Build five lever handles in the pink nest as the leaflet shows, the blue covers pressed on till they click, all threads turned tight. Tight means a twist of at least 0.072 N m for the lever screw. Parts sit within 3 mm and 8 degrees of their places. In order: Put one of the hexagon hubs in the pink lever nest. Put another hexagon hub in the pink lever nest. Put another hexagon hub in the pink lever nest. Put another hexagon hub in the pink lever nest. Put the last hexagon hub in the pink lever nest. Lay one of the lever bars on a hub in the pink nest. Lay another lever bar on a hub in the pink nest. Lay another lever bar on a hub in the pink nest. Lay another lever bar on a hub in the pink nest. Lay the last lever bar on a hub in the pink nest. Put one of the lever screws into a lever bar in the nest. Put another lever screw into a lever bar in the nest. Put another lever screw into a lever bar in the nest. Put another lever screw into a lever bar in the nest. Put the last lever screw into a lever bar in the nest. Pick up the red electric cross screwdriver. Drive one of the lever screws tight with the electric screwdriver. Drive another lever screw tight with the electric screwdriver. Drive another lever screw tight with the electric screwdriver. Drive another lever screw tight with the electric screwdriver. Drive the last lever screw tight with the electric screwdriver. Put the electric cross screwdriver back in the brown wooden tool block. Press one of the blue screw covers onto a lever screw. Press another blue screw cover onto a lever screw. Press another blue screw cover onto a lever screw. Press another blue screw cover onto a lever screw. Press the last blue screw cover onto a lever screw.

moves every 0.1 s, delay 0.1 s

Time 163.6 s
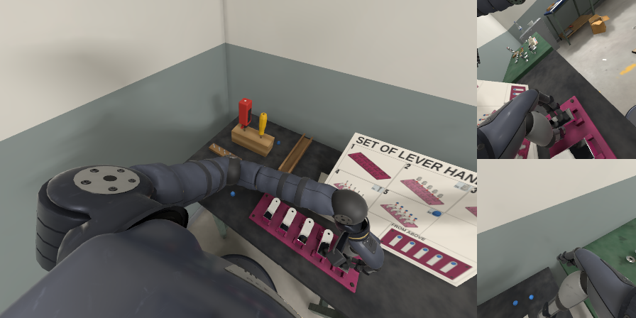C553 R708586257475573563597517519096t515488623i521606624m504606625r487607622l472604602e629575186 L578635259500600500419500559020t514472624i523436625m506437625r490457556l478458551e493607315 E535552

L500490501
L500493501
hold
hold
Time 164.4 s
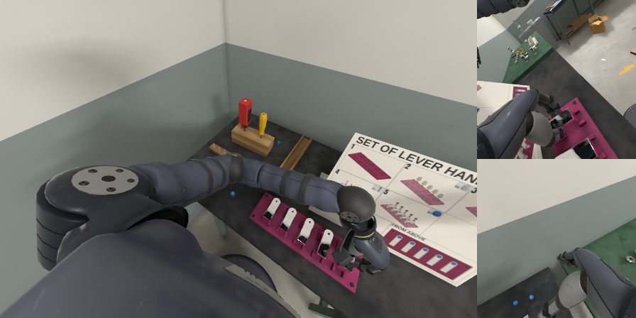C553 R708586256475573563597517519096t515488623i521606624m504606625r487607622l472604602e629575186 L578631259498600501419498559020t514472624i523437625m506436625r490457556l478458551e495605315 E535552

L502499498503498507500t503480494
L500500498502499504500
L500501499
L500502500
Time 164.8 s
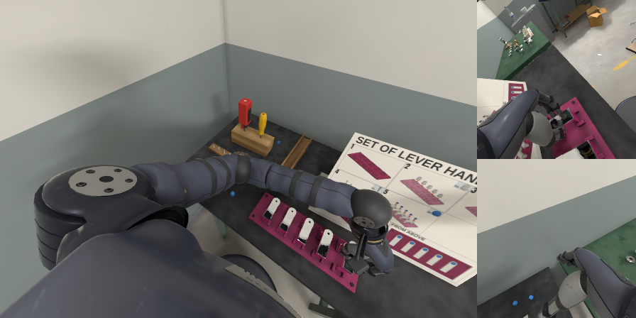C553 R708586257475573563597517519096t515488623i521606624m504606625r487607622l472604602e629575186 L578631259490599505419489557020t515472624i523437625m506436625r490457556l478458551e500602314 E535552

L500503500
L500503499499500499500
L500502500498500497500
L498501502496500494500
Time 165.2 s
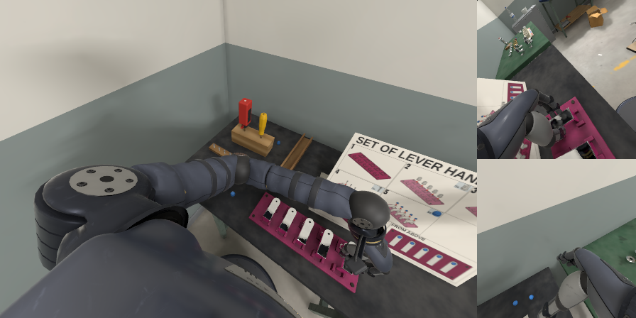C553 R708586256475573563597517519096t515488623i521606624m504606625r487607622l472604602e629575186 L578632258491600504419490557020t515472624i523437625m506436625r490457556l478458551e500603314 E535552

L495501504494500492500
L496500503495500494500
hold
hold
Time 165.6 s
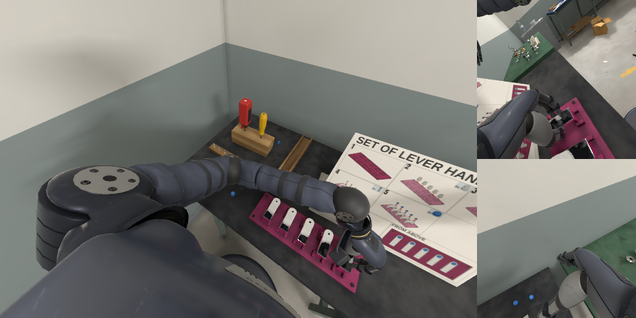C553 R708586256475573563597517519096t515488623i521606624m504606625r487607622l472604602e629575185 L578633259500600497418501557020t515472624i523437625m506436625r490457556l478458551e494606315 E535552

L500500499
hold
hold
L499500500501501499500
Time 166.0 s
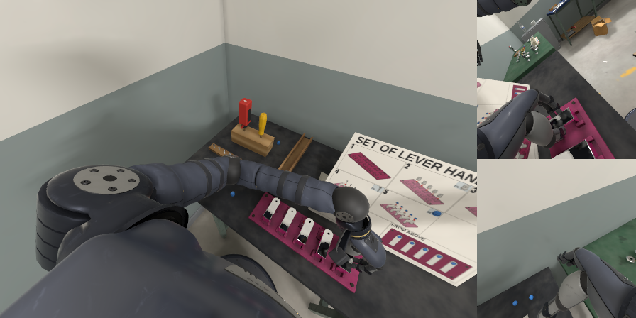C553 R708586257475573563597517519096t515488623i521606624m504606625r487607622l472604602e629575186 L577633259500600497418501558020t515472624i523437625m506436625r490457556l478458551e493606315 E535552

L500501500
L500503500
L500504500
L500504500
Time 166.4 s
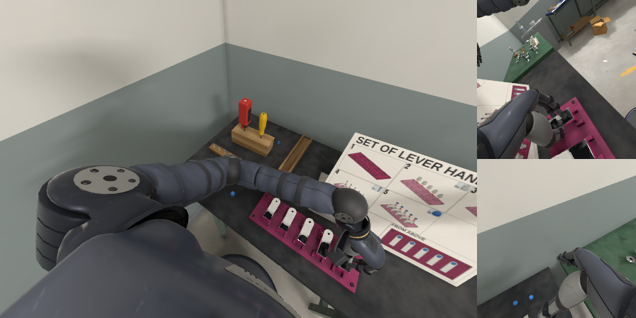C553 R708586257475573563597517519096t515488623i521606624m504606625r487607622l472604602e629575186 L578634259500600498419501558020t515472624i523437625m506436625r490457556l478458551e493607315 E535552

L500503500
hold
hold
L499500500
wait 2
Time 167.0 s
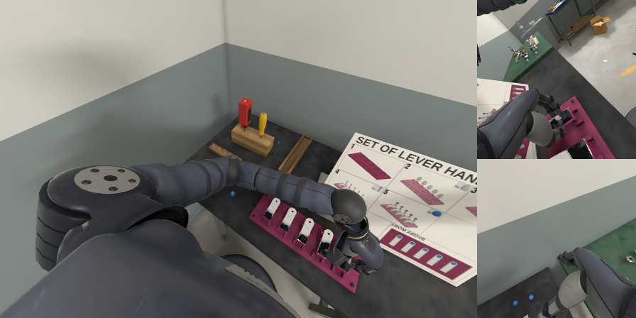C553 R708586257475573563597517519096t515488623i521606624m504606625r487607622l472604602e629575186 L578635259500600498419501558020t515472624i523437625m506436625r490457556l478458551e493607315 E535552

L500499500
Lt501490497i499505498m500505498
Lt499500500i500501500m500501500
L500498500t500501500i500498500m500498500
Lt500502500i500497500m500497500
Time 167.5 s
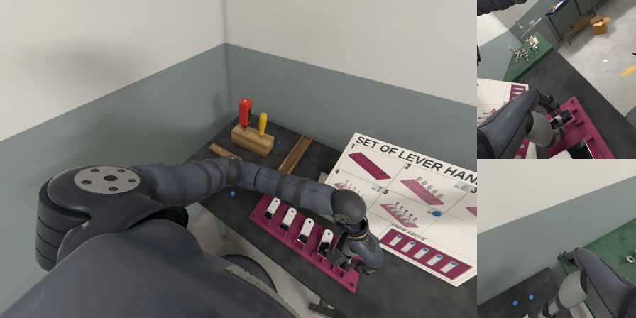C553 R708586257475573563597517519096t515488623i521606624m504606625r487607622l472604602e629575186 L578635259500600498419501558023t514474624i523436625m506436625r490457556l478458551e493607315 E535552

L499498500t500503500i500496500m500496500
L499498500t500505500i500494500m500494500r500501502l500501501
L500495500r500500504l500500503
L500490500t501502500i500496500r500501504l500501504
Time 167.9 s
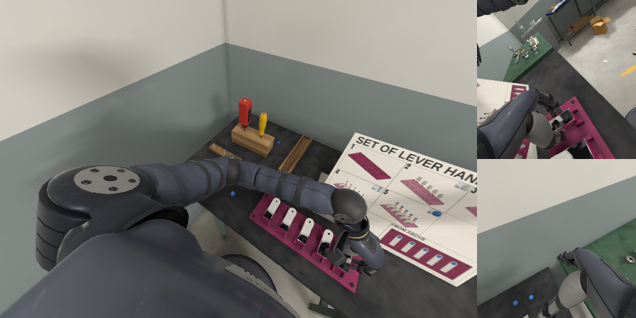C553 R708586257475573563597517519096t515488623i521606624m504606625r487607622l472604602e629575186 L578634259500600498419501558032t514478624i523430625m506430625r490458557l478459552e493607315 E535552

L500485500m500498500r500503504l501503504
L500484500r500502504l501502505
L500488500r500502504
L499494500r500500502
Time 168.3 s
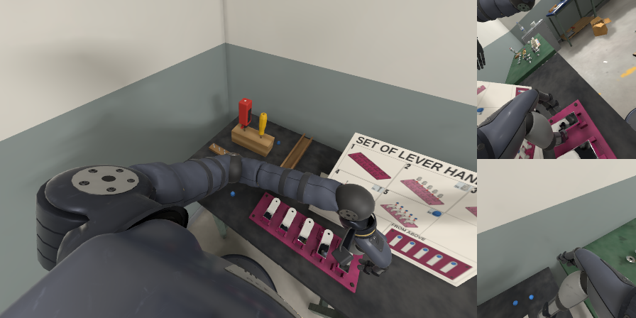C553 R708586257475573563597517519096t515488623i521606624m504606625r487607622l472604602e629575186 L578628259500600498419501558036t515479624i523428625m506428625r490460563l479461557e495605316 E535552

L499498500500501500500r500500502l500500502
hold
L500500501r500500502
hold
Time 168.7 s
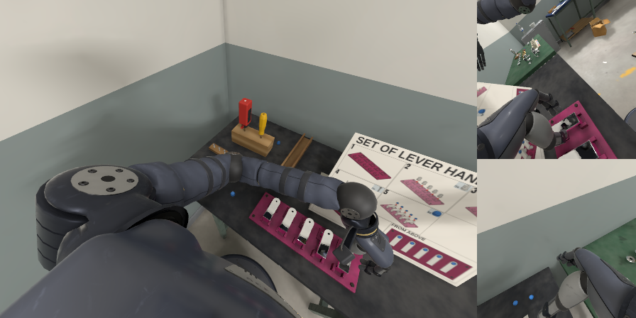C553 R708586256475573563597517519096t515488623i521606624m504606625r487607622l472604602e629575186 L578627259500600498419501559036t515479624i523428625m506427625r490460565l479461560e495604316 E535552

Lt500501500i500498500m500501500
Lt500508501i499490502m499509496
Lt500519502i496481502m499521480
Lt500525500i495474499m500527461
Lt500524498i494478497m501518456
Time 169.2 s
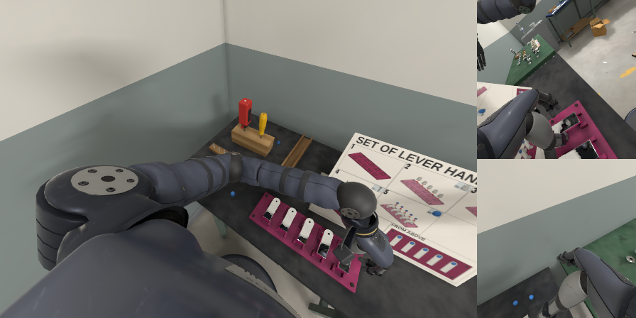C553 R708586257475573563597517519096t515488623i521606624m504606625r487607622l472604602e629575186 L578627259500600498419501559044t515487626i522417627m505438618r490460566l479461560e495604316 E535552

Lt500516497i495486497m501507472
Lm501501491
Lm500500497
hold
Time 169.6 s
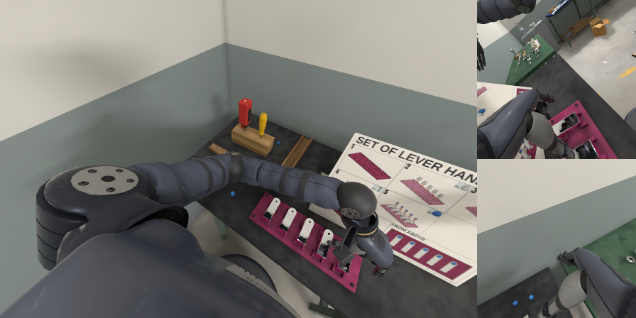C553 R708586257475573563597517519096t515488623i521606624m504606625r487607622l472604602e629575186 L578627259500600498419501559070t515511623i516396624m506457577r490460566l479461560e495604316 E535552

L499499501t500492501i500508501
L497497503t500484501i500512501
L492495509t500485501i500511500
L485496516t500488500
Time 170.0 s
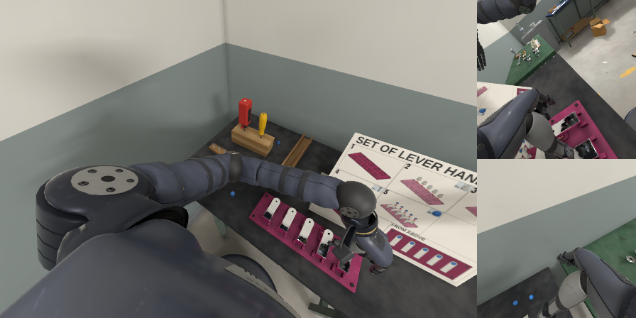C553 R708586257475573563597517519096t515488623i521606624m504606625r487607622l472604602e629575186 L577627260500600498419501559058t515504624i515404627m506456575r490460566l479461560e495604317 E535552

L478497523500501500500t500487500i500508499
L473498530500502500500t500486500i500512500
L470499535500502500500t500488500i500513500
L468500537500502500500t500490500i500512500
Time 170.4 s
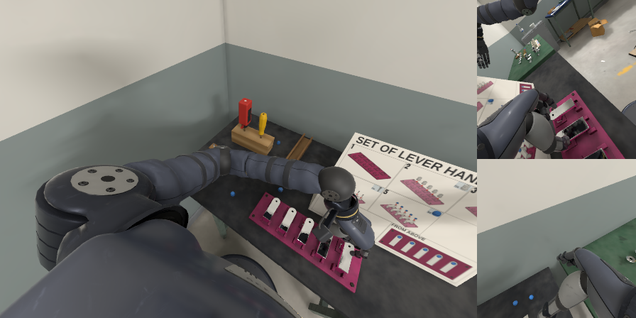C553 R708586256475573563597517519096t515488623i521606624m504606625r487607622l472604602e629575186 L568625269501600498420501560036t515487624i515416625m506456575r490460566l479461560e485603323 E535552

L467501537500503500500t500492500i500512500
L468501538500503501500t500492500i500512500
L468501539500503501500t500491500i500507500
L469501539500504501500t501493498i501508498m500500499r500500499l500500499
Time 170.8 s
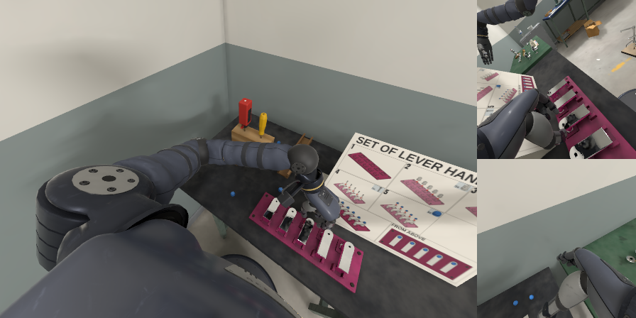C553 R708586256475573563597517519096t515488623i521606624m504606625r487607622l472604602e629575186 L555626285501600499422502563017t515476625i515431626m506456575r490460566l479461560e466601330 E535552

L469501539501505500500t500499500i500503500r500499500l501500500
L469500539501505500500t500496499i500505499
L469500539500504501500t501485496i502514496m500500498r500499498l500500498
L470501539500504501500t500498500i500502500m500500501r499500500l499500500
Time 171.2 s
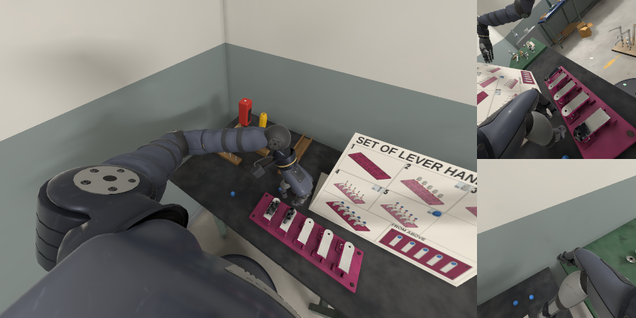C553 R708586256475573563597517519096t515488623i521606624m504606625r487607622l472604602e629575186 L541626302501600499427501568008t515471624i516438625m506456574r490460566l479461560e449596333 E535552

L470501539500505500500t501490497i501509497m500500499r500500498l500500498
L469501539500505500500t499508503i498491503m500500501r500501501l500500501
L468502539500504501500m500500501
L468502539501504501500t499508502
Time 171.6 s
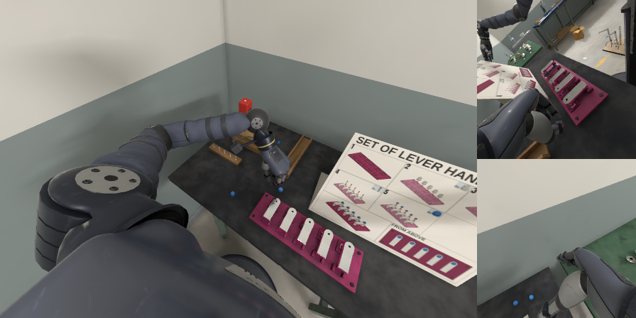C553 R708586256475573563597517519096t515488623i521606624m504606625r487607622l472604602e629575186 L527626319501600499431501573000t516461622i517446623m506456573r490460565l479461558e436591333 E535552

L469502539501504500500r500500501
L468503538500503500500i500499500
L467504537
L467505537500501501500e484488498
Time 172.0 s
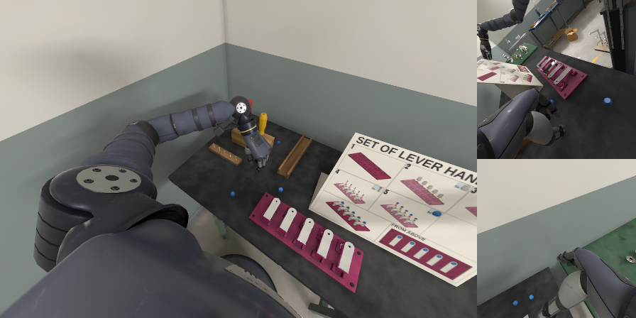C553 R708586256475573563597517519096t515488623i521606624m504606625r487607622l472604602e629575186 L513627336501600500435501576007t515469624i515438626m506456575r490460566l478461559e426587332 E535552

L467506536
L468508534
L472509530501500500500
L476509525
